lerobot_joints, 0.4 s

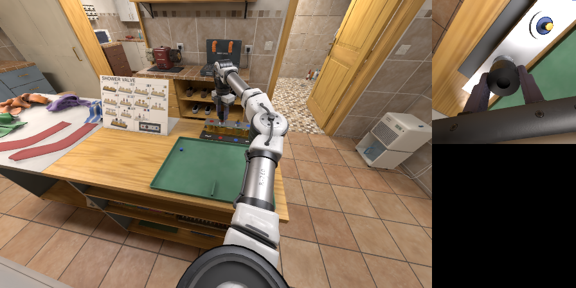R joints 11 103 -88 48 -82 100 71, 894 154 991, 1 0 -100, -55 -84 0, 41. Torso joints 582. Base. Camera 251 21 1381, 72 19 -67, 25 -97 0
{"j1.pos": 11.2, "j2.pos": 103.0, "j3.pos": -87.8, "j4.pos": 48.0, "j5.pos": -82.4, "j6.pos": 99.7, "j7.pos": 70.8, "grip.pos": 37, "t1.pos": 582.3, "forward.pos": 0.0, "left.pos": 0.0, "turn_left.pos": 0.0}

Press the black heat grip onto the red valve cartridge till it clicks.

{"j1.pos": 11.3, "j2.pos": 102.5, "j3.pos": -88.0, "j4.pos": 48.2, "j5.pos": -82.5, "j6.pos": 99.4, "j7.pos": 70.8, "grip.pos": 28, "t1.pos": 582.2, "forward.pos": 0.1, "left.pos": 0.0, "turn_left.pos": 0.0}
